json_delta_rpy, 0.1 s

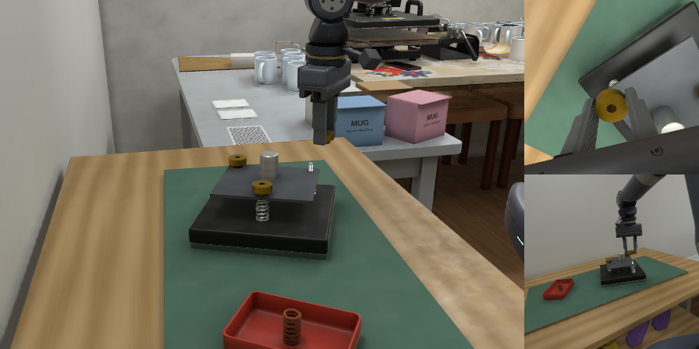R 523 108 165, -1 -1 -100, 31 95 -1, 31. Base. Camera 465 999 444, 17 -91 -37, -98 -18 0

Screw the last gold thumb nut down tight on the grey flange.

{"arm": {"position": {"x": 6.1, "y": -3.3, "z": -1.6}, "rotation": {"roll": -0.1, "pitch": 0.2, "yaw": 6.1}, "grip": 0.01}}
